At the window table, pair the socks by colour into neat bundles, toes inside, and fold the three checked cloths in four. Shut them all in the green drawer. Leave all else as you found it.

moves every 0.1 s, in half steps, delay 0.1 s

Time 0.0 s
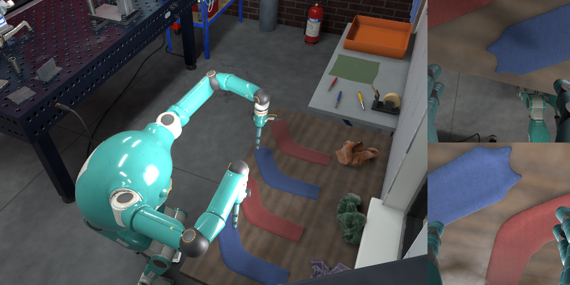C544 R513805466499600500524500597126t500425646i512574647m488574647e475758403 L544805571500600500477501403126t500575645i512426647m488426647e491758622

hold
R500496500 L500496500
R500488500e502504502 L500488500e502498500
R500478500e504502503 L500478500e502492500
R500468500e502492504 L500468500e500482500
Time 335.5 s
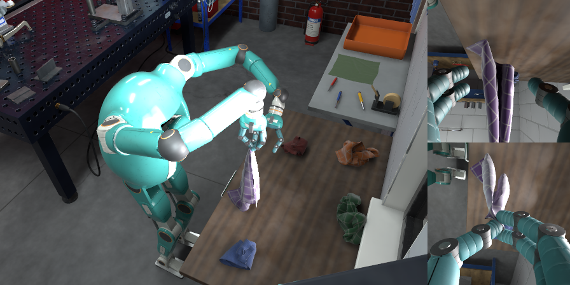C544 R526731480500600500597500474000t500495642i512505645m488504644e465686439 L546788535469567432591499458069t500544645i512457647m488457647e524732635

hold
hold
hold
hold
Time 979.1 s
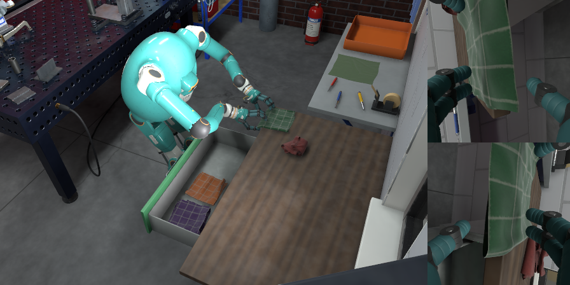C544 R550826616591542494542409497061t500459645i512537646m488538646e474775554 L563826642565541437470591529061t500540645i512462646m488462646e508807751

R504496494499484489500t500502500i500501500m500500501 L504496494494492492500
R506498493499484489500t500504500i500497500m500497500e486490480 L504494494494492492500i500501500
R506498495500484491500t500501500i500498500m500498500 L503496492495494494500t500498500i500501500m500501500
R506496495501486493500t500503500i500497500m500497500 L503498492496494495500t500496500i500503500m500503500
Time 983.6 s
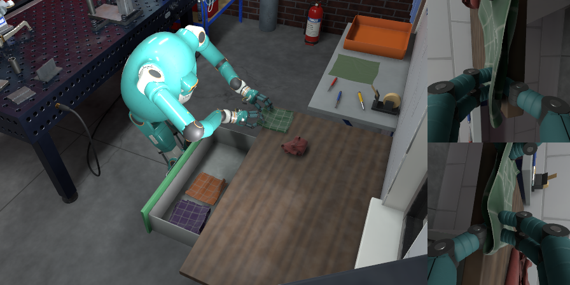C544 R551821615595531511531405504000t500492643i512507643m488506643e468771546 L563822640573531440476595519001t500508643i512490645m488490645e500814746

Ri500490496m500491497 Lm500516493
Rt500515492m500490496
Rt500516491i500488495
Rt500517491m500489495
hold
Rt500518491i500487495m500488495 L500496500
Rt500518490
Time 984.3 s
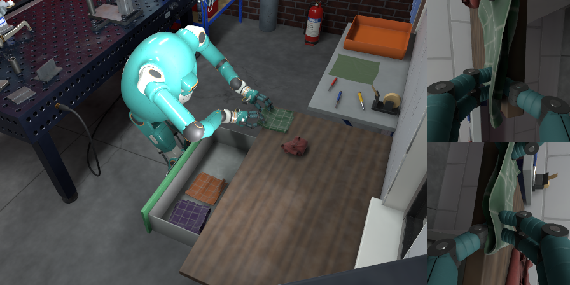C544 R551821615594531511531405504000t500492643i512508644m488506644e468771546 L563821640573531440476595519001t500508643i512490645m488490646e500815746

hold
Rt500519490i500486494
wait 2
R497494499502500504500t500519489m500487494 L498494501502500504500
R496488500504500509500e505474496 L496488502504500509500
R495480503506500513500e508462494 L496480502506500513500
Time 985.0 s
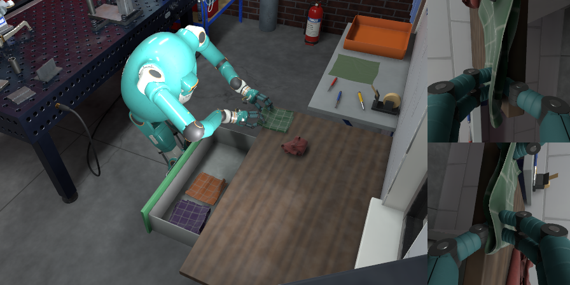C544 R550821615594532511532405503000t500492644i512508645m488506644e468771546 L563821640573532440475595520001t500508643i512490645m488490646e501814747

R495474503508500516500 L495476503508500516500
R493474503509500520500 L493472503509500520500e548470495
R493472503509500520500 L493470503509500520500
R493470503509500518500 L493472503511500519500
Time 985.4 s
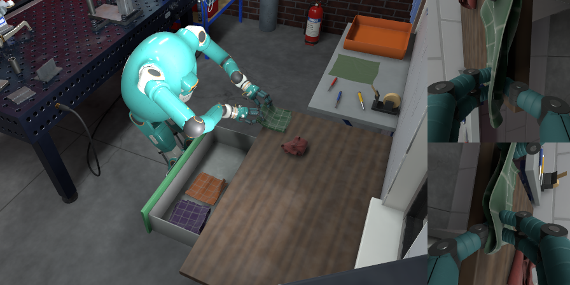C544 R549817615590542513543410498000t500492644i512508645m488506644e469762544 L562816641569543442464590524001t500508643i512490645m488490646e509809746

R493472503509500518500 L495474503510502517500
R494472501509500518500 L495470503509502518500
R494468501508500521500 L492468502509500520500
R492466502508500521500e500440496 L490466502509500520500
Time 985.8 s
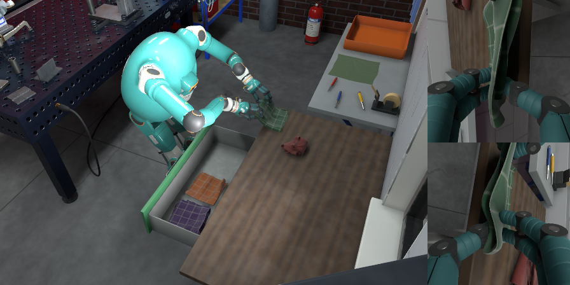C544 R547811616583553516555417492000t500492644i512508645m488506644e470753543 L560810642562556445452582531001t500508643i512490645m488490646e517803743

R492464502509500518500e499440498 L492464502509500518500
R490466502509500518500e497442499 L492466502509500518500
R490466502509500520500 L492466502509500520500
R490466502509498520500 L492464502509500520500
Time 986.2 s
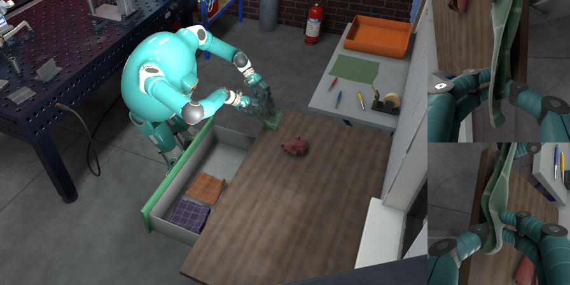C544 R545803616575563519566426487000t500492644i512508645m488506644e469740542 L558803642553568449441573535001t500508643i512490645m488490646e525798738

R492464502509498518500 L490464502509500518500
R488464499508500516500 L487462500510500515500
R486462498506500513500 L486462498508500512500
R485462496505500511500 L487462495505500511500e527462478
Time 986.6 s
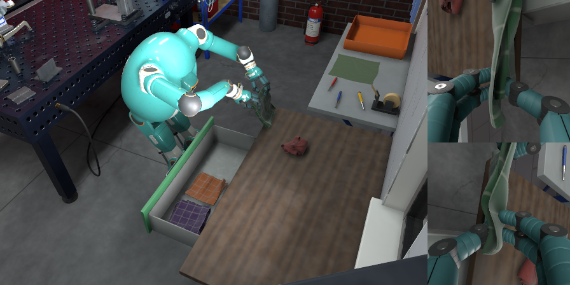C544 R543796617566571524575437483000t500492644i512507645m488506644e467730542 L555795643543578454432561540001t500508643i512490645m488490645e532792731

R484464494503500512500 L486466493505500511500e531450485
R482470486502500510500 L482470486504500509500e531448485
R480480476503500505500 L478478477503500507500e526454481
R476488467 L476486467e523460474
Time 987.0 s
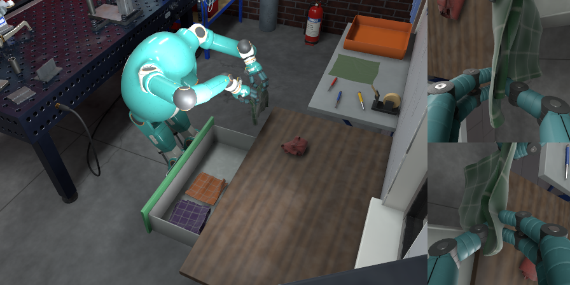C544 R539788615560576526580443481000t500492644i512507645m488506644e463722541 L552788641537582457427555541001t500508643i512490645m488490645e538782727

R473492462 L473492462e519466471
R474496459 L472496460e516468468
R477496460 L475496461e514468469
R484500475 L484498476e508480481
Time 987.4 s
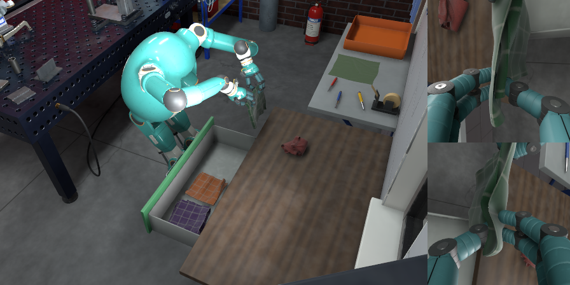C544 R534786607560576527580444481000t500492644i512507645m488506644e453720536 L546786633536583457427554542001t500508643i512490645m488490645e543774720

L494498492
L500500500
hold
hold
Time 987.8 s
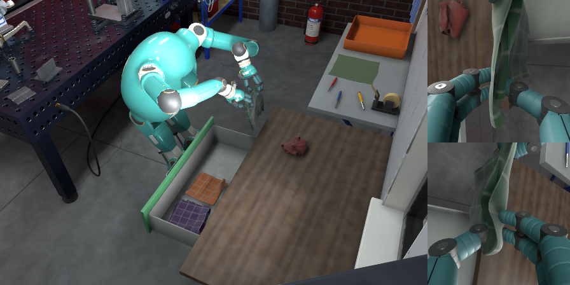C544 R532786604559576527580444481000t500492644i512507645m488506644e450720534 L544785630536583457427554542001t500508643i512490645m488490645e544772717

hold
hold
R499500498
hold
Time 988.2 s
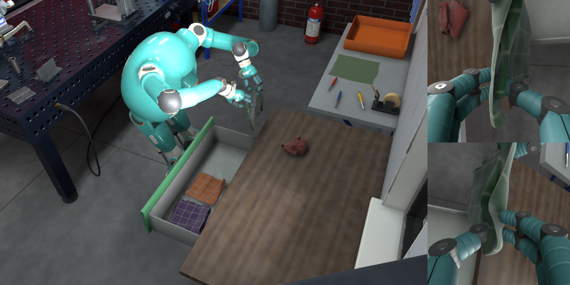C544 R532786604559576527580444481000t500492644i512507645m488506644e450720534 L544785630536583457427554542001t500508643i512490645m488490645e544772717

R499500498501500502500
hold
hold
hold
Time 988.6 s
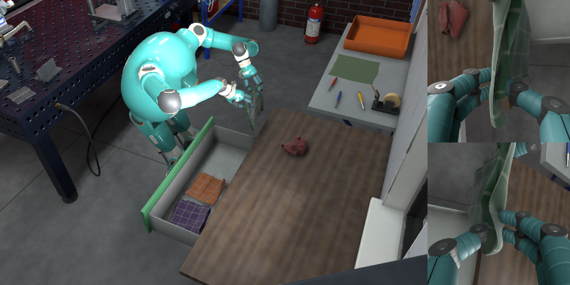C544 R532786604559576527581444480000t500492644i512507645m488506644e449720534 L544785630536583457427554542001t500508643i512490645m488490645e544772717

R490504478 L490502478
R479506457 L479506457501502502500
R474508446 L474508446
R474508446501500502500e447494487 L475508448
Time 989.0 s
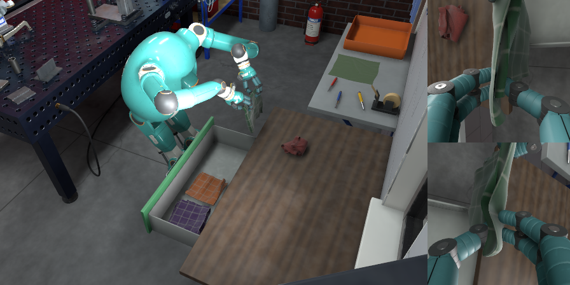C544 R530787599559576527581444481000t500492644i512507645m488506644e445721532 L542786625535583457427553542001t500508643i512490645m488490645e544772712

R475508448e446494488 L476506449
R476506449 L474506450501498502500
R474512450 L474510450
R476514449501500502500 L476514449
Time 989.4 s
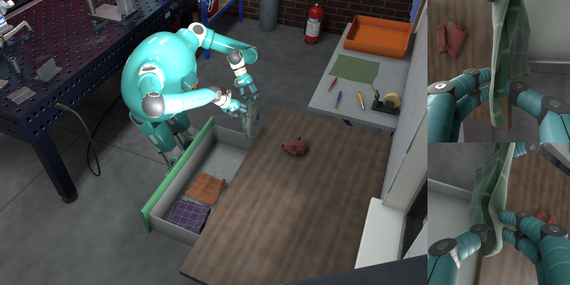C544 R525788588558576527581445480000t500492644i512507645m488506644e433720529 L537788614535584458426552542001t500508643i512490645m488490645e543772700

R480518452 L480518454
R483524455501500502500 L482524458499502503500
R484528457 L484526457
R485530459499500503500 L485528459501500502500
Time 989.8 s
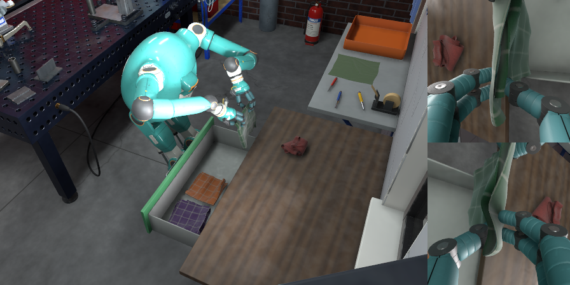C544 R520792577558577528582446480000t500492644i512507645m488506644e424723527 L533792603534584458426552543001t500508643i512490645m488491645e540774690

R487532464 L487532464
R491536471501500502500 L492536473
R496540482 L496542482
R501546488 L499546489e493518503
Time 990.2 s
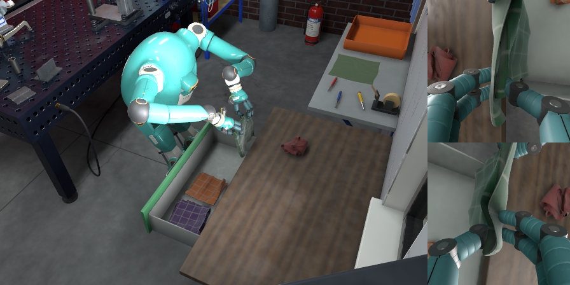C544 R517799569557577528582447480000t500492644i512507645m488506644e420725527 L530799595533585458425551543001t500508643i512490645m488491645e536777684

R502548490 L500548491e494518507
R500548491 L501546493
R501544493 L499546494
R501542497499500498500e520510500 L503542496
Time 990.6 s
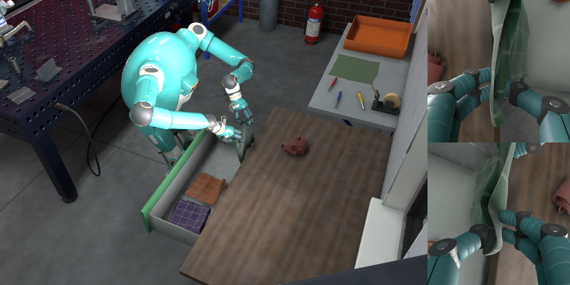C544 R517810567557577528582447480000t500492644i512507645m488506644e423728526 L530809593533584458425551543001t500508643i512490645m488491645e535781685

R504542498 L504540498499500498500
R504540498498500496500 L502540499498500496500
R501540497 L502540499
R501538497499500498500 L502540499497500499500
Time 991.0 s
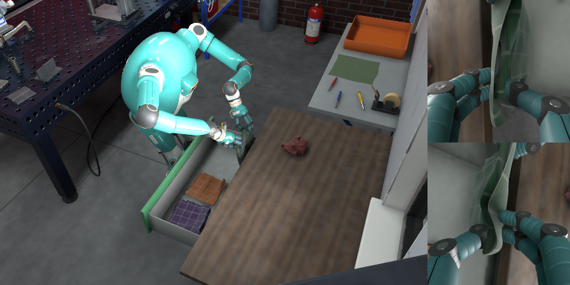C544 R518819567558577528582446480000t500492644i512507645m488506644e427732526 L530818592535584458426552543001t500508643i512490645m488490645e533785686

R502530499499500498500 L502530499497500499500
R502522499 L502522499499500498500
R502510499499500498500 L500512500
hold
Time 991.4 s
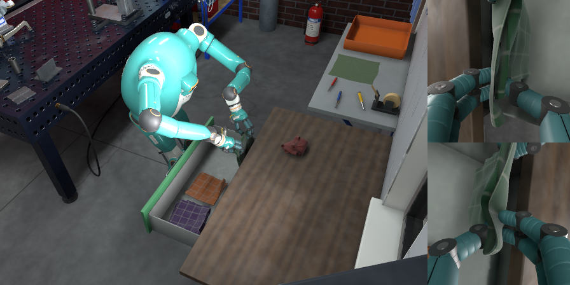C544 R518826566559576528581445481000t500492644i512507645m488506644e429736525 L531825592536583457427553542001t500508643i512490645m488491645e531789688

hold
hold
hold
hold
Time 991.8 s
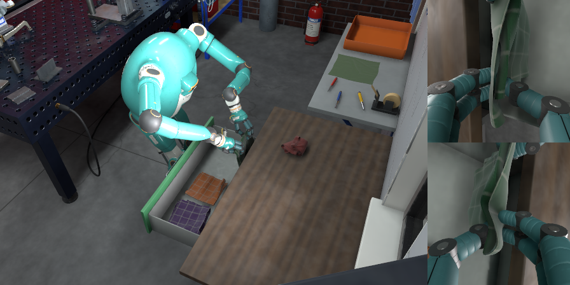C544 R518826566559576527581444481000t500492644i512507645m488506644e429737525 L531826592536583457427553542001t500508643i512490645m488491645e531789688

hold
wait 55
R500506500 L500506500
R500514500 L500512500e501498502
R500520500 L500520500
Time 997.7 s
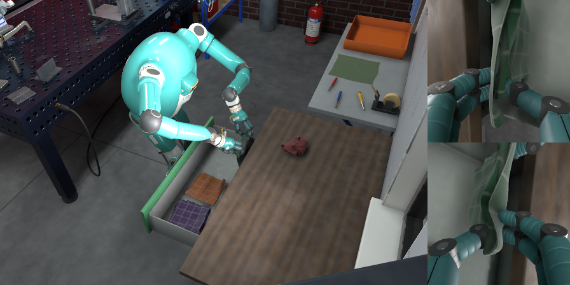C544 R518827566559576527581444481000t500492644i512507645m488506644e429737525 L531827592536583457427553542001t500508643i512490645m488490645e531789688

R500524500 L501524502
R500528500 L501528502
R500526500 L501526502
R500526500 L501526502
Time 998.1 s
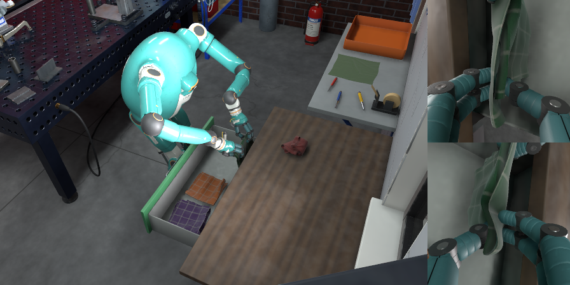C544 R518832566559576527581444481000t500492644i512507645m488506644e431741525 L531832592536583457427553542001t500508643i512490645m488491645e530791689

R500526500 L500526500
R498524501 L496524502
R495520504 L494522505
R490516507501500502500 L490516507501500502500
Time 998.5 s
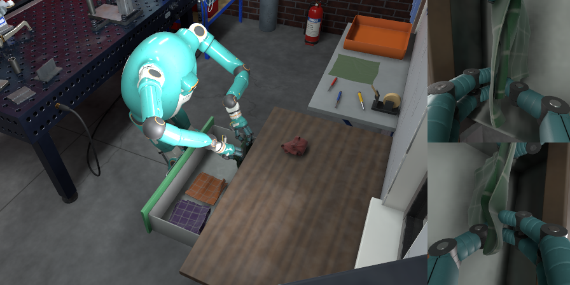C544 R518838567559576527581444481000t500492644i512507645m488506644e431746525 L531837593536583457427553542001t500508643i512490645m488491645e529793690

R484512508 L484512508
R482512509501502502500 L482512509501500502500
R482512509502502504500 L482512509502500504500
R484512508 L484510508
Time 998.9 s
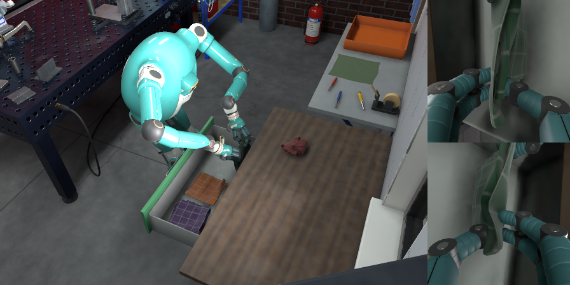C544 R515841569558577528581446480000t500492644i512507645m488506644e429749525 L527841595535584458426552542001t500508643i512490645m488491645e527796691

R484512508501498502500 L485512510501500502500
R480514509502498504500 L481516511503500505500e498504505
R480516509502500508500 L481516511503500507500
R478520510502500510500 L480518509503500507500
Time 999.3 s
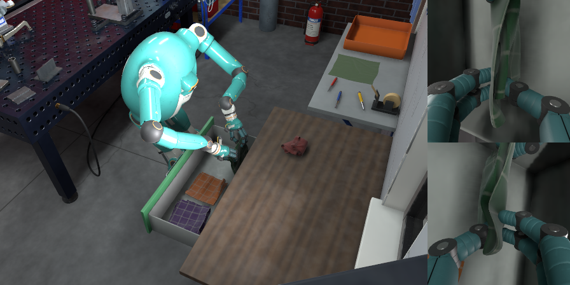C544 R511844570556578529583448480000t500492644i512507645m488506644e428750525 L523843596532585459424549543001t500508643i512490645m488491645e526797692

R478520510504500509500 L478520510504500509500
R478518510503500507500 L478518510504500509500
R478518510503500507500 L479518512503500507500
R478520510504500509500 L479520512504500509500
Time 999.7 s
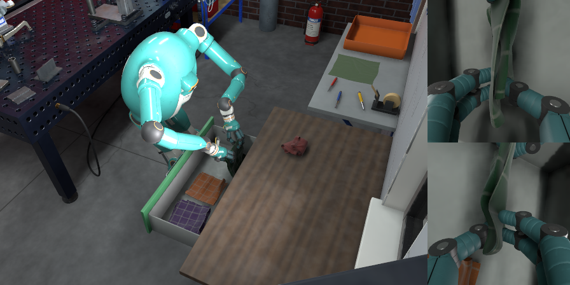C544 R506848573551581531586454479000t500492644i512507645m488506644e429751525 L518847599527588461422543544001t500508643i512490645m488491645e525799692

R481520511504500509500 L480518509504500509500
R479520512504500509500e512498501 L480518509504500509500
R476520511504500509500 L479520512504500509500
R478518510504500509500 L479518512504500509500
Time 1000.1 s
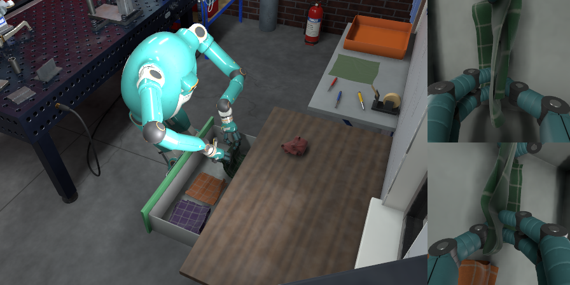C544 R501852575545583533589461477000t500492644i512507645m488506644e430751525 L514852601521591464419537545001t500508643i512490645m488491645e523802693

R478520510504500509500 L478518510503500507500
R480520509504500509500 L478518510504500509500
R478520510504500509500 L478520510504500509500
R478518510504500509500 L478518510504500509500
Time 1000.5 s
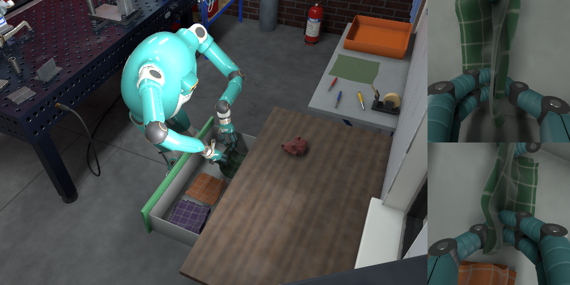C544 R496856577540584536591467476000t500492644i512507645m488506644e432752525 L509856603515593466417530546001t500508643i512490645m488491645e521804694

R478518510504500509500 L478518510505500511500e499504503
R479520512504500509500 L481518511505500511500
R479520512505500511500 L481520511504500509500
R478520510503500512500 L478518510504500509500
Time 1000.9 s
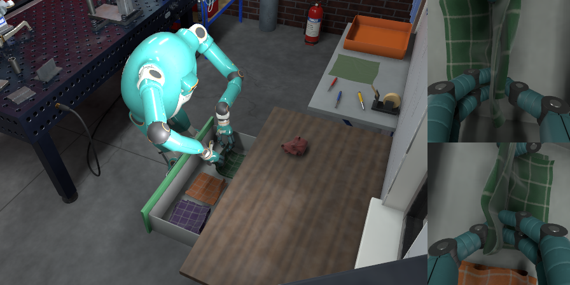C544 R491861580534586539593475475000t500492644i512507645m488506644e434753526 L504860606508595470415522547001t500508643i512490645m488491645e520805695

R480518509502500510500m500487494 L478518510504500509500
R482516509503500507500 L484514508503502507500
R489510505503500505500 L489510505503502505500
R495506503 L495506504502500504500
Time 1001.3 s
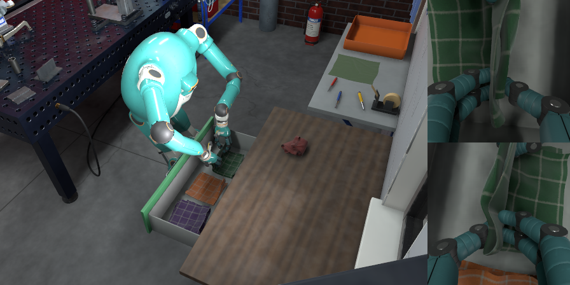C544 R487864582528587541595481474000t500492644i512507645m488506644e438753527 L500864608502596472414516548001t500508643i512490645m488491645e518807696

R498502501 L499502503
hold
hold
L500500500
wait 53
R498502501501500502500 L498502501501500502500
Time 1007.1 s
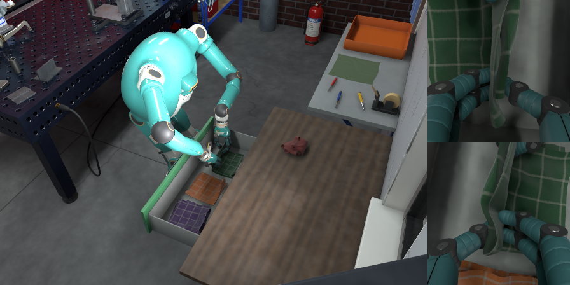C544 R487865582528587541595482474000t500492644i512507645m488506644e439753527 L499864608501596473414515548001t500508643i512490645m488491645e518808696

R496504502502500504500e522490505 L496506502
R495508503502500504500 L496510502502500504500
R495510504503500505500 L495512503503500505500
R494512505504500505500 L493512503503500505500
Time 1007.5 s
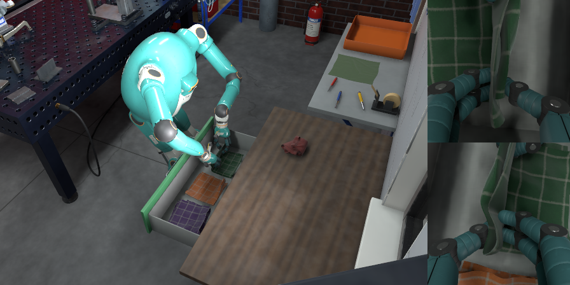C544 R486866582526587542595484474000t500492644i512507645m488506644e442752528 L499865608500596473413513548001t500508643i512490645m488491645e517808696

R495510503503500505500 L493514503503500505500i500515494
R494508501503500505500 L495512503503500505500
R498506501 L498506501
L500504500t500481490
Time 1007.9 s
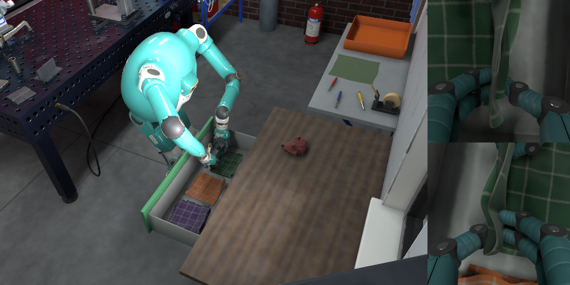C544 R484868583523587544596488474000t500492644i512507645m488506644e451749531 L497868609496597475413509548001t500508643i512490645m488491645e516809696

hold
hold
hold
hold
Li500515493
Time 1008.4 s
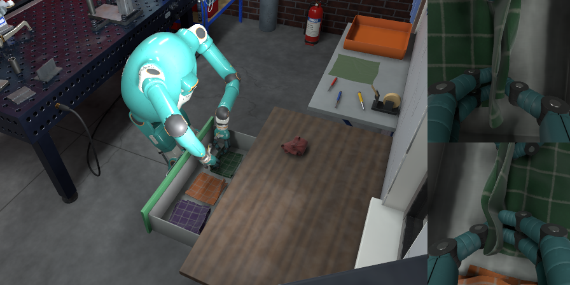C544 R484868583522587544596489474000t500492644i512507645m488506644e452749532 L497869609495597475413508548001t500508644i512490645m488491645e516809696

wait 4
L498502501
R498500501
R496500502t500514493i500490496m500491497 L496502502t500486493i500511496m500512495
R494502501t500502499i500499500m500501501 L495502503t500498499i500502500m500502499
R496502502t500494501i500506501m500507502 L495502503t500506501i500496501m500496501
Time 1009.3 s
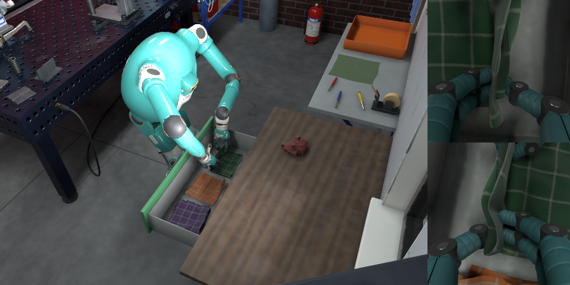C544 R484868583522587544596489474000t500492644i512508645m488506644e451750531 L496869609495597475413508548001t500509644i512490645m488491645e516809696

R496502502t500491502i500508502m500509502 L496502502t500509502i500494501m500493501
R496500502t500489502i500509502m500510502 L496500502t500510502i500493501m500492501
R495500503t500494501i500506501m500506501 L494500501t500506501
R493502503t500496500i500504500m500504500 L493502503t500503500i500496500
